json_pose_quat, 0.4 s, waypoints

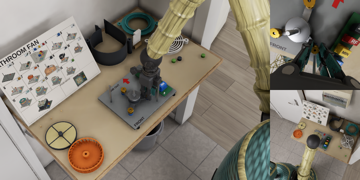R 580 -301 917, 1 0 -100, -12 -99 0, 21. Base. Camera 242 423 2008, 29 -52 -80, -87 -49 0
{"arm": {"position": [0.580, -0.301, 0.917], "rotation": [0.000, -0.998, 0.060, -0.004], "gripper": 0.021}, "base": [0.000, 0.000, 0.000]}

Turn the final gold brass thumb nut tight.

{"arm": {"position": [0.579, -0.300, 0.917], "rotation": [0.000, -0.983, 0.185, -0.004], "gripper": 0.036}, "base": [0.000, 0.000, -0.001]}
